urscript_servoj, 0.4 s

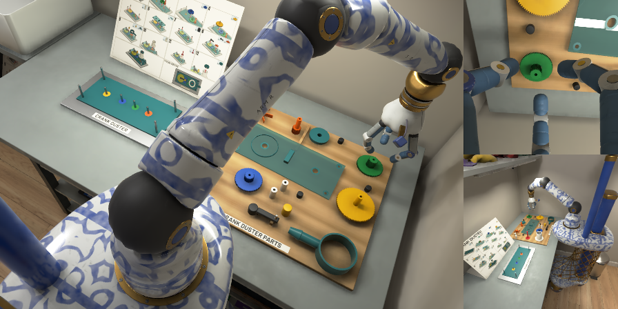R joints 11 55 -34 70 30 64 -111, 560 -285 149, -2 0 -100, 43 90 -1, 45, tips 0 -34 146, 25 14 146, -25 14 146. Torso joints 593. Base. Camera -103 -179 785, 56 24 -79, 48 -87 7
servoj([0.1917, 0.9679, -0.5903, 1.2272, 0.5213, 1.1140, -1.9415])
rq_move(174)
set_thumb([0.000, -0.034, 0.146])
set_index([0.025, 0.014, 0.146])
set_middle([-0.025, 0.014, 0.146])
set_torso([0.593])
set_base([0.000, 0.000, 0.0000])

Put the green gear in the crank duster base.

servoj([0.2551, 1.1973, -0.5502, 0.9074, 0.5496, 1.1570, -1.8001])
rq_move(159)
set_thumb([0.000, -0.034, 0.147])
set_index([0.030, 0.018, 0.147])
set_middle([-0.030, 0.017, 0.147])
